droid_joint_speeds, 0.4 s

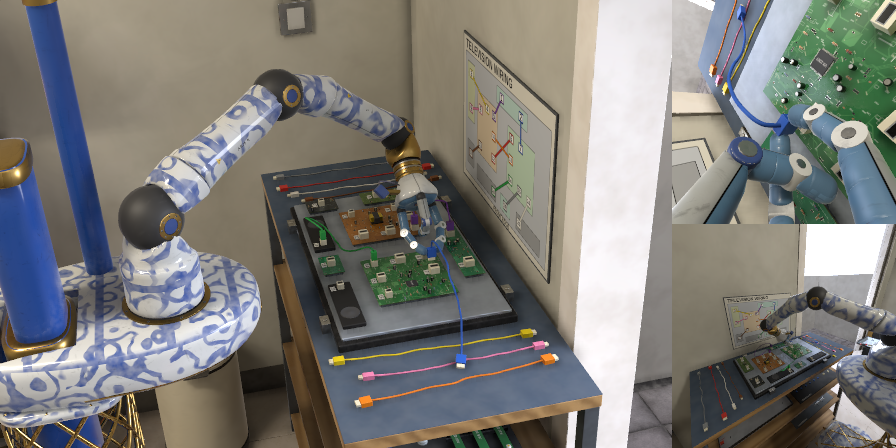R joints -36 63 -13 65 -33 79 -48, 586 99 91, 3 -76 -65, 1 65 -76, 23, tips 0 29 102, 14 4 150, -15 4 150. Torso joints 590. Base. Camera 119 -1454 1053, 15 86 -49, 98 -21 -6

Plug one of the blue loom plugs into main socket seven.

[0.01, 0.02, 0.00, 0.00, 0.00, -0.02, 0.01, 0.94, 0.000, 0.000, 0.000, 0.000, 0.000, 0.000, 0.000, 0.000, 0.000, 0.000, 0.000, 0.000, 0.000]
